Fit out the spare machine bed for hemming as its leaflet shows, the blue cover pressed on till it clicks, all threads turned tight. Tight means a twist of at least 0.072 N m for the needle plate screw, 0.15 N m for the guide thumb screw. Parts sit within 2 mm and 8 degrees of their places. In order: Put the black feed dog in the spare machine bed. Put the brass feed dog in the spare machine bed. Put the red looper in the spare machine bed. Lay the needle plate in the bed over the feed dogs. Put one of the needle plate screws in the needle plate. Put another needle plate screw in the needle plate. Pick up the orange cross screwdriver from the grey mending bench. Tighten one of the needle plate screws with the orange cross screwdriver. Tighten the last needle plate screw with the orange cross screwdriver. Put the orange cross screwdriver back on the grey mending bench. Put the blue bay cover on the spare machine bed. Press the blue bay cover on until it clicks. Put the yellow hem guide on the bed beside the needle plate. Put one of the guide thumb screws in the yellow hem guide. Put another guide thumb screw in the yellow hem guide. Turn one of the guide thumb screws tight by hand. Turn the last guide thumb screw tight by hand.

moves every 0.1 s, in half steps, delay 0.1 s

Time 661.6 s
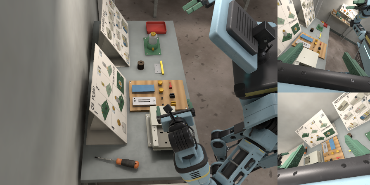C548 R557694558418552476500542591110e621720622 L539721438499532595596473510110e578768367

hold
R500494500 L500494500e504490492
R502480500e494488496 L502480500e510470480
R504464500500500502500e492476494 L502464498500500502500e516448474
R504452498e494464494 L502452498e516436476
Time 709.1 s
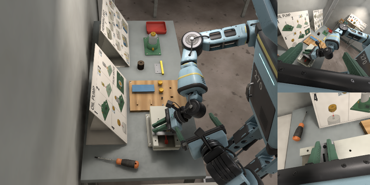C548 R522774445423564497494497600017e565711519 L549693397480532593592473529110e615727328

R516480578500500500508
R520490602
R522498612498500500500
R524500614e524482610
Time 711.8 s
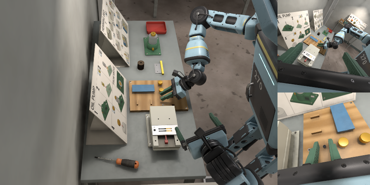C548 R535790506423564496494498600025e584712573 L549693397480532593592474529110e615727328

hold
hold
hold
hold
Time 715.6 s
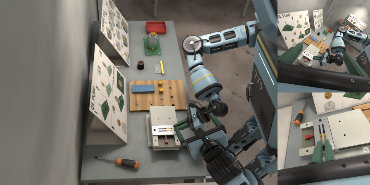C548 R547775446423564497494498600007e566717519 L549693397480532593592474529110e615727328

R500500500500500500511 L480520508494500500460
R500496500 L456544516488498500460
R500476500 L440564522484488500460
R500454500 L434578522480478498460
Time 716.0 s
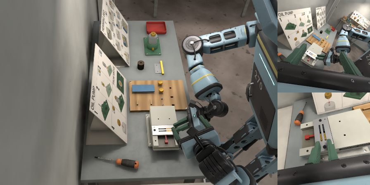C548 R547774446423564497494498600018e566717519 L543699400479537590591475532083e612727330

R500444500 L434586520478472498466
R500442502498500500500 L434590520478470498500
R498442504486500492500 L434592520480470496500
R496442506474498480540 L436588518480470496500
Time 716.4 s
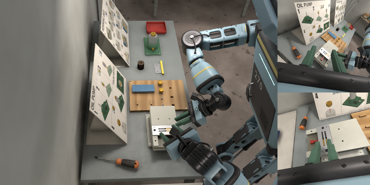C548 R547762446424564496494500600018e565711520 L528718404463551577583480553042e609729333

R492432510464492470500 L436590520478470494500
R490418514458484466500 L436590520478468494500
R492412516454478462500 L436588520480468492500
R494410516454476460500 L436588518482470490500
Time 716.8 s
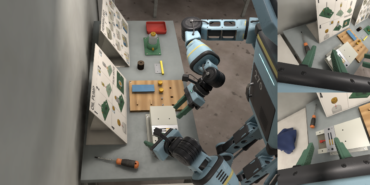C548 R545746448441576471490529595058e566706538 L514737409450564559568486572042e604732340

R492408516456476458500 L436590518482470490500
R492410516460478456500 L438588516482470490500
R492406518462478454500 L440590516482470488500
R492408518464478454500 L440590516482470488500
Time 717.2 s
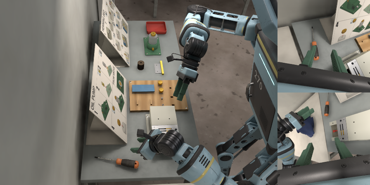C548 R544727452474575439490560579058e572701559 L500757413445574538549492587042e596736351

R492428518470478460500 L442590516484470486500
R494454518480478472500 L448588514486470486500
R498478510490486484500 L462574510488468490500
L476554506492472494500
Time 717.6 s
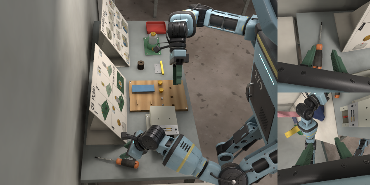C548 R542714456501566425497575566058e575702563 L489774416447583520531497595042e586737369

L488530502496482496500
R500502498500500500500
hold
hold
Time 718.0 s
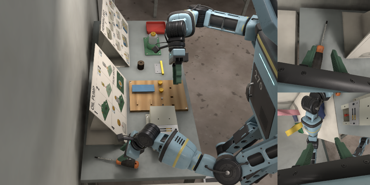C548 R542713456504565424497576564058e575703563 L486781417448585509518500598042e583736377

L496522496500502500500
L494542492500506500500
L494548492500506500500
L494540492500506500500
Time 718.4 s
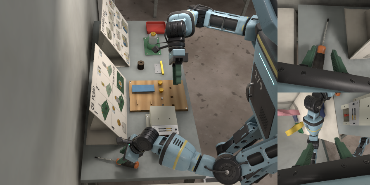C548 R542713456504565424497576564058e575703563 L485787416448585511521500598042e584737378

L498534494
L500526498
hold
L500504500
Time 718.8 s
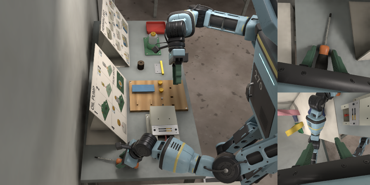C548 R542713456504565424497576565058e575703563 L485794415449585512523500597042e584738380

L500500500
hold
L500498500500500500460
L500500500500500500460
L500500500500500500461
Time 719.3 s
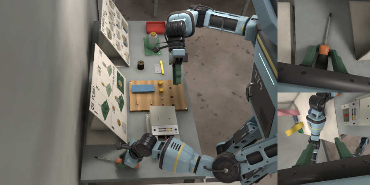C548 R542713456504565424497576564058e575703563 L485794415449585512523500597039e584738380

hold
hold
hold
L498472500
L502444500
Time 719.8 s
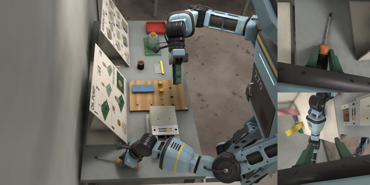C548 R542713456504565424497576564058e575703563 L485794415449585512523500597027e584738380

R502498500 L514432506500500494500
L534442512498494486500e498494488
L550436516498470482500e496496500
L564430518498446478500e490488510
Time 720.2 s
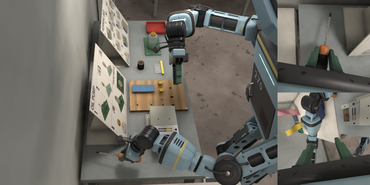C548 R542713456504565424497576564058e575703563 L488781416453587510521500598026e583736376

L570422522500434476500e480468510
L576426524502430474500e472452508
L578428524506428476500e472446504
L578426526508428476500e474444502
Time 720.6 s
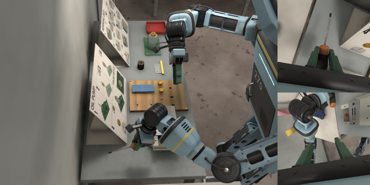C548 R542713456504565424497576564058e575703563 L503766420468594493476499597026e580731377

L576428528512430478500e478446500
L578426530514430480500e482450496
L576424530518430482500e486452490
L576428532520430484500e490454482
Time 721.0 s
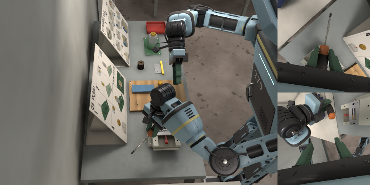C548 R542713456504565424497576564058e575703563 L520750426488599489430499571026e575719376

L574426534522430486500e494454476
L570430534522430490500e498454470
L560448530518430494500e502454466
L550470524514434496500e504458466
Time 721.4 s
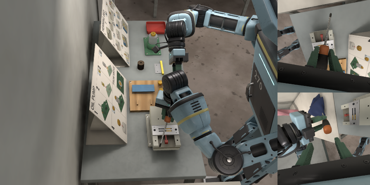C548 R542713456504564424497576564058e575703563 L536735433499600502404498527026e574710371

L528486514510460496500e504474478
L508496506506484498500
hold
L500500500
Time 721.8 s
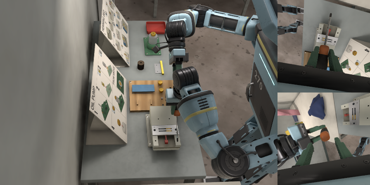C548 R542713456504565424497576564058e575703563 L543731436499600509400500496026e575704366

R500504498
R500518484500500502500
R498534468e492510482
R498540460e490512478
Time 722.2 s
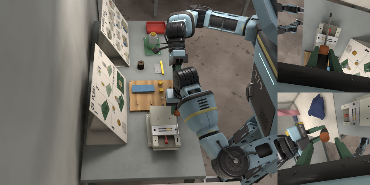C548 R542715455504565424497576564058e574704562 L543730436499600510400500495026e575704366

R500536460
R502536460
R500532462
R500530466
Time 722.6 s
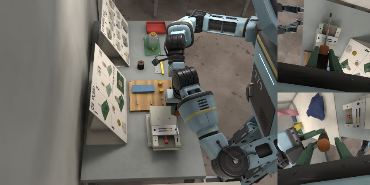C548 R542723446504565424496576565058e572707556 L543731436499600510400500495026e575704366

R502526470
R500514482
hold
R500500500
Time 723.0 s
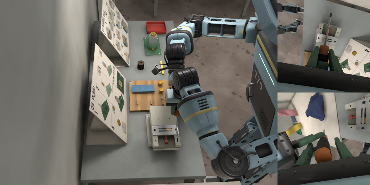C548 R542728440504565424496576565058e570709551 L543731436499600510400500495026e575704366

R500500500500500502460
R500500500500500500460
R500500500500500500460
R500500500500500500463
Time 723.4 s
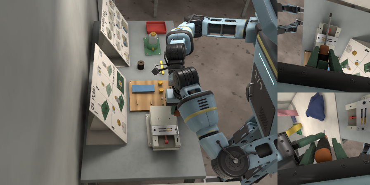C548 R542728440503565424496576565037e570709551 L543731436499600510400500495026e575704366

hold
hold
hold
hold
L500500500500500500534
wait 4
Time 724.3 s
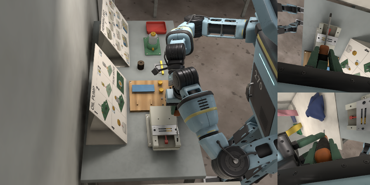C548 R542728440503565424496576565029e570709551 L543731436499600510400500495032e575704366

hold
hold
hold
L500484498e498480498
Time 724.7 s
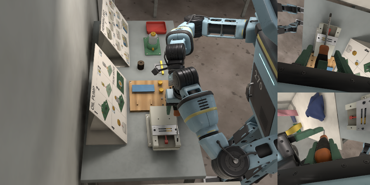C548 R542729440503565424496576565029e570709551 L543731436499600510400500495060e575704366

L500456496e498446492
L500434478e504422476
L502430452e518414456
L504436428e534416440
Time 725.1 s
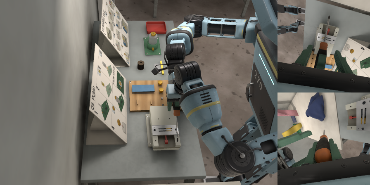C548 R542729440503565424496576565029e570709551 L543721433499600509400500495060e575694363

L506448414e548424430
R500494500 L506466420e548442438
R500486500 L504478438e536466456
R496476502506500500500 L500484462e520484476
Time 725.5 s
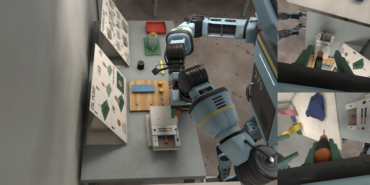C548 R542728439503565424496576565029e570709551 L544711416499600510400500495060e584678349

R488482504518500502500 L500494486
R476498506534494502500
R464514506548484504500e474436430
R456524508556476508500e476432410
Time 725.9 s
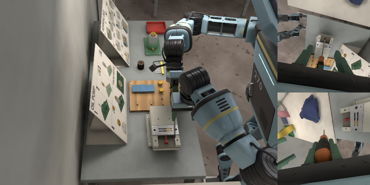C548 R538726441505578437493563578029e567702546 L544709413499600509400500495060e587676346

R452526510558474510500e484440402
R454528512558474512500e490450398
R456532512556474516500e498460398
R464532510546474518500e504474416
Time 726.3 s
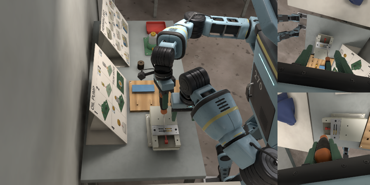C548 R528732443507597478472523593029e563689525 L544710413499600509400500495060e587676346

R476530508532474514500
R488528506520480508500 L500502500
R496514504508490504500
hold
